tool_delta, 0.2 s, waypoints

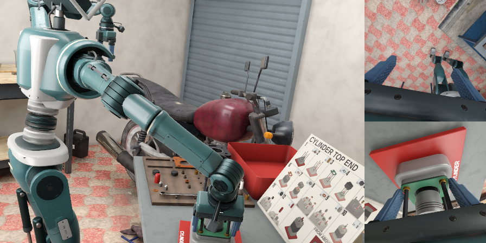R 143 514 895, 2 89 45, -100 1 4, 89. L -335 220 1822, 0 100 0, 57 0 -82, 110. Base. Camera 592, 3 26 97, 99 -12 0

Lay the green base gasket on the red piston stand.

R500499500501500500510 L500500500 B500500500
